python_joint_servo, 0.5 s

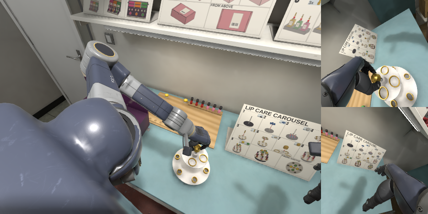R joints -32 43 20 113 -23 -115 -5, 479 -116 377, 0 0 -100, 100 0 0, 96, tips 15 -12 123, 21 106 124, 4 106 125, -13 107 122, -28 104 102. L joints 66 95 -125 121 41 -27 49, 399 189 218, 2 2 -100, -82 58 -1, 13, tips 15 -27 124, 15 -65 125, 6 -45 63, -10 -43 56, -22 -42 51. Torso joints 744. Base. Head 51 46. Camera 85 64 787, 44 54 -72, 77 -63 0
right.servo_j([-0.559, 0.753, 0.344, 1.977, -0.407, -2.003, -0.080])
right.gripper.move(0.096)
right.move_thumb(0.015, -0.012, 0.123)
right.move_index(0.021, 0.106, 0.124)
right.move_middle(0.004, 0.106, 0.125)
right.move_ring(-0.013, 0.107, 0.122)
right.move_little(-0.028, 0.104, 0.102)
left.servo_j([1.146, 1.661, -2.184, 2.107, 0.709, -0.465, 0.855])
left.gripper.move(0.013)
left.move_thumb(0.015, -0.027, 0.124)
left.move_index(0.015, -0.065, 0.125)
left.move_middle(0.006, -0.045, 0.063)
left.move_ring(-0.010, -0.043, 0.056)
left.move_little(-0.022, -0.042, 0.051)
torso.move(0.744)
base.move(0.000, 0.000, 0.000)
head.move(0.883, 0.797)

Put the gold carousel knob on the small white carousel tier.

right.servo_j([-0.558, 0.752, 0.345, 1.976, -0.407, -2.002, -0.080])
left.servo_j([1.166, 1.507, -2.168, 2.170, 0.449, -0.701, 0.898])
left.gripper.move(0.000)
left.move_thumb(0.017, -0.045, 0.118)
left.move_index(0.018, -0.046, 0.119)
left.move_ring(-0.011, -0.042, 0.056)
